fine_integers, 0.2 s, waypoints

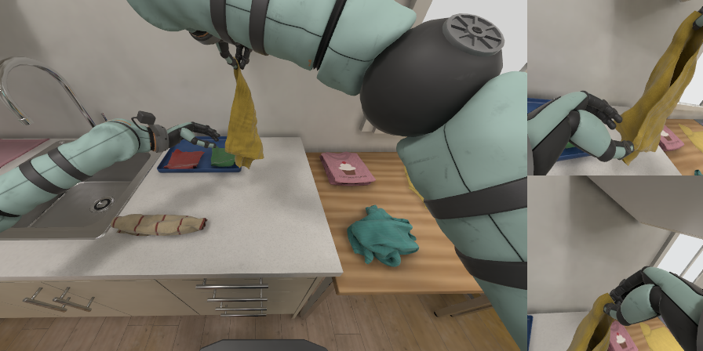R 601 61 1281, 50 0 -87, 66 -65 38, 0, tips 14 38 103, 18 47 105, 4 47 104. L 569 138 1109, -1 -91 -41, -100 1 0, 30, tips 13 -18 104, 18 -60 105, 3 -60 105. Base. Head 0 35. Camera 153 2 1365, 73 0 -68, 0 -100 0
60102,6139,128126,25769,11965,6891,0,1393,3762,10256,1753,4660,10452,391,4674,10425,56894,13803,110936,15051,-15130,9780,2951,1273,-1821,10440,1811,-6024,10532,314,-6039,10528,0,0,0,0,6109

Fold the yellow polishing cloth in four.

60106,6131,128125,25773,11961,6888,0,1460,4752,9847,1693,3858,10117,407,4395,10299,56887,13151,110604,15055,-15134,9781,2939,1279,-1795,10442,1808,-5980,10530,319,-5994,10522,4,-20,0,6,6105
